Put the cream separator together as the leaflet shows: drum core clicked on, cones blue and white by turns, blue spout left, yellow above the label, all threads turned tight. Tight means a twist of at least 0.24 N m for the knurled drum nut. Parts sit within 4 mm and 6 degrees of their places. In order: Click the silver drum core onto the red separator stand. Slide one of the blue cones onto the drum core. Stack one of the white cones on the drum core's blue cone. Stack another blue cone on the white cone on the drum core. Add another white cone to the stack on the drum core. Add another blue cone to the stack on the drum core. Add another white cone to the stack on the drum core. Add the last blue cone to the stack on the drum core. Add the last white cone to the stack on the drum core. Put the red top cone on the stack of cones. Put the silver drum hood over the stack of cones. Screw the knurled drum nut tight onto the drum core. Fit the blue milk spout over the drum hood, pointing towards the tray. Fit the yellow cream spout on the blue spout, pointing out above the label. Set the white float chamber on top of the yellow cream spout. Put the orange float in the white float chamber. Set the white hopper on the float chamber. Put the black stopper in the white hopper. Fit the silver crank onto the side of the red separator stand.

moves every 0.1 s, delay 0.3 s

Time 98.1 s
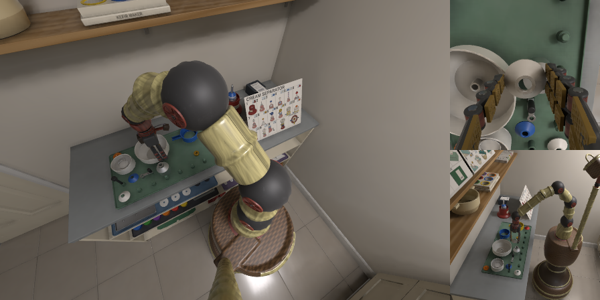C558 R420672358499600499544500410056e491545306

R537487545
R537487544
R537486545
R537486545
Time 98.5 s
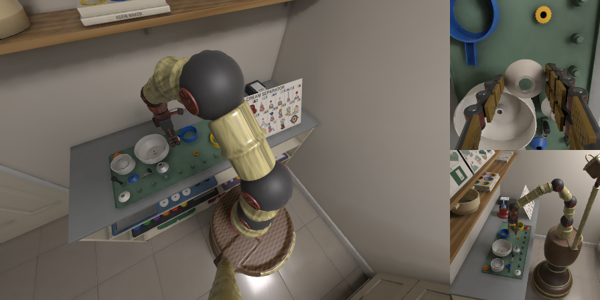C558 R434666376499600499544500410056e497544311

R537488545
R537489545
R537488545
R537488545
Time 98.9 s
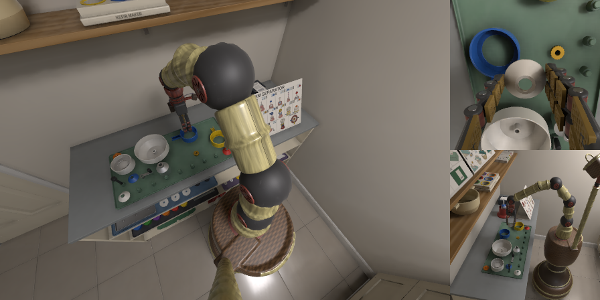C558 R449661395499600499544500410056e502544317

R537489545
R537489544
R537490544
R536490544
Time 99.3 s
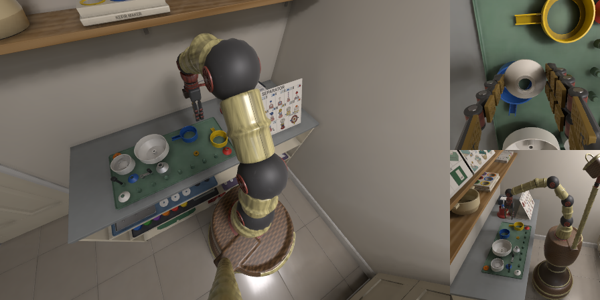C558 R464656413499600499544500410056e506546325

R536491544
R536491544
R536491543
R536492543
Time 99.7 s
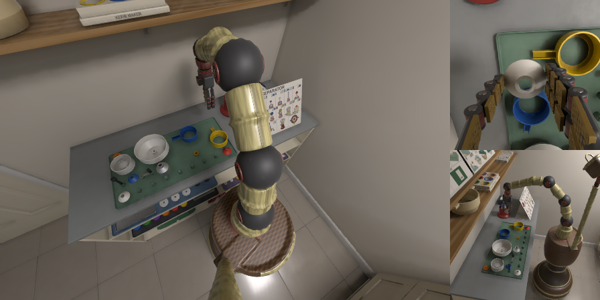C558 R480652431499600499544500410056e510551336

R536493543
R536494544
R535496543
R531499537
